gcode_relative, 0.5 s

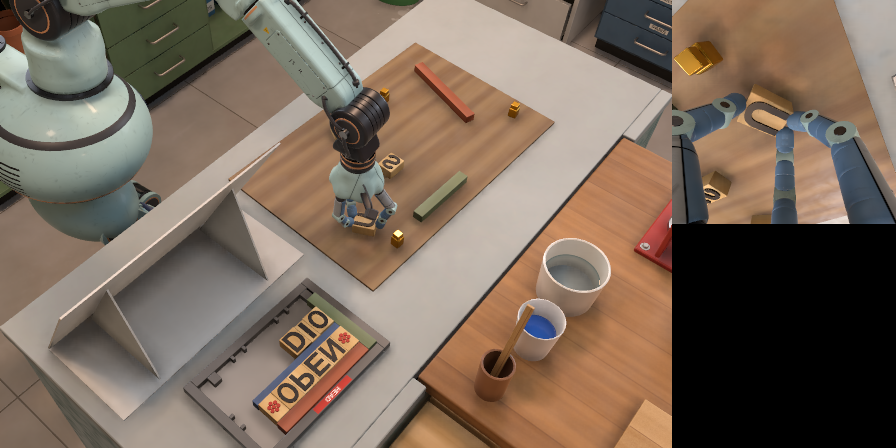R 66 -621 32, 0 0 -100, -37 93 0, 30, tips 0 -47 146, 8 7 147, -9 7 147. Base. Camera -647 -1108 1116, 49 37 -79, 61 -80 1

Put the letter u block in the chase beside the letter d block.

G91 G1 X-74.3 Y-20.2 Z50.1 A0.5 B0.0 C30.8 S15.4
